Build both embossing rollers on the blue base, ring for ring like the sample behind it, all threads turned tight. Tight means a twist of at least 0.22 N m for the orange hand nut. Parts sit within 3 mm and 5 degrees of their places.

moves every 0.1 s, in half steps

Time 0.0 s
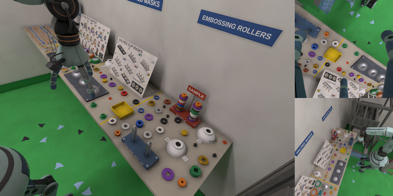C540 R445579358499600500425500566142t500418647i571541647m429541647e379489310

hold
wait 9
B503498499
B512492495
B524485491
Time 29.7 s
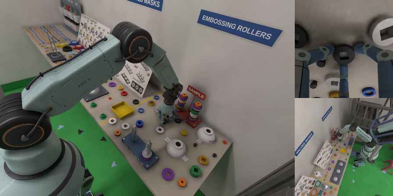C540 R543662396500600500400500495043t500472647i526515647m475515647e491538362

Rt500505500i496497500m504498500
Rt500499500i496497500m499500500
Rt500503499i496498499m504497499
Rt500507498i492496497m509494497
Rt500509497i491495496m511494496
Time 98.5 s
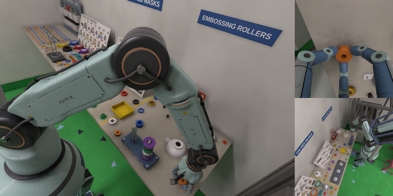C540 R555657310500600500493500600027t500478646i519511647m481510646e500529317

R495420504500488500500
R490410508500480500500
R481406514499474502500
R468412522499472502500
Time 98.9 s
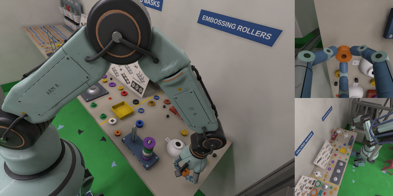C540 R552637313500600500478500597027t500478646i519511647m481510646e490517319

R455420532500470500500
R442436541500470500500
R432448549499470502500
R427466553501472503500
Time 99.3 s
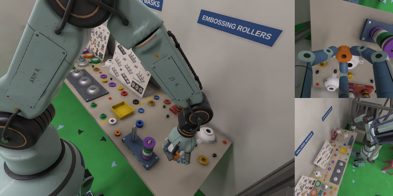C540 R539624322501600500456501590027t500478646i519511647m481510646e475505323

R423480555501472503500
R422492556499470502500
R422498556500470500500
R432502549502476501500
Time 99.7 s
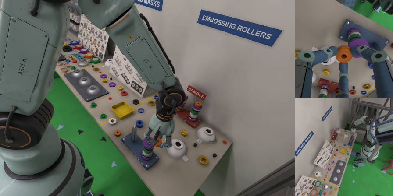C540 R524622332501600499440501580027t500478646i519511647m481510646e462498327

R450506536501482503500
R471506522501488503500
R487504508
hold
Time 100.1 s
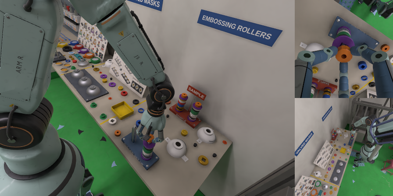C540 R516623338500600500432500574027t500478646i519511647m481510646e458496329

R500500500
hold
R503502499
R503506499
R501510498
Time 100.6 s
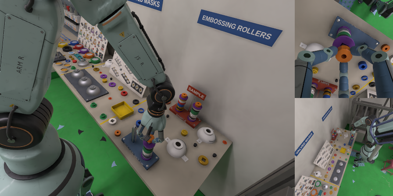C540 R516623338500600500432500574027t500478646i519511647m481510646e458497329

R501510498
R501510498501500498500i484490491m516491491
R501510498
R500510500
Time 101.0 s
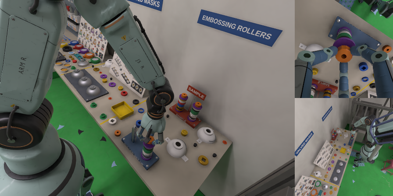C540 R516626337500600500433500574027t500478646i519511647m481510646e460497329

R500506500
R500500500
hold
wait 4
R500500500500522500500
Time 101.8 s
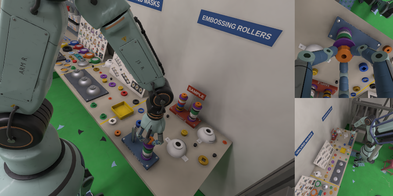C540 R516627337500600500434500575027t500478646i519511646m482511646e460497329

R500500500500548500500
R500500500500576500500
R500500500502598501500
R500500500503606499500
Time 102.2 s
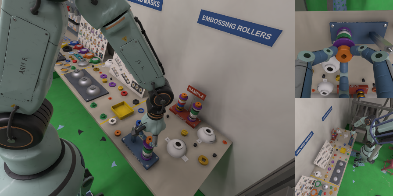C540 R516627337500600500479500598027t500478646i519510646m482511646e460497329

R500500500503610499500
R500500500502608501500
R500500500502610501500
R500500500500608500500
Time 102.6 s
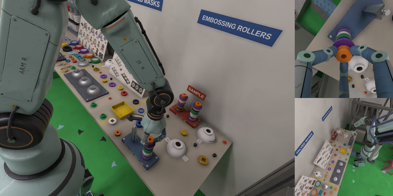C540 R516627337500600500566500575027t500478646i519510646m482511646e460497329

R500500500501608498500
R500500500503608499500
R498500499503608499500
R500500500502610501500
